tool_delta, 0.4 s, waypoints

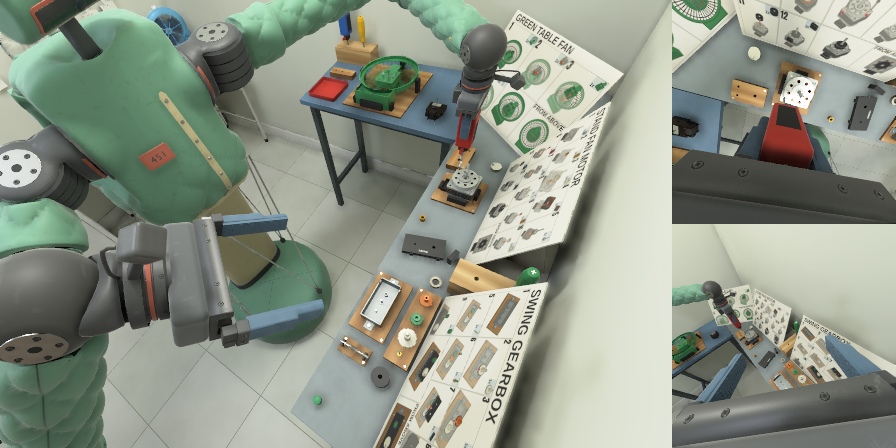R -105 299 162, 81 48 34, 39 0 -92, 110. L 238 601 674, 0 100 0, -50 0 -87, 42. Camera 824, -15 81 56, 98 18 0

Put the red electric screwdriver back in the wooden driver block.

R500500500500500500500 L500500493500500500489
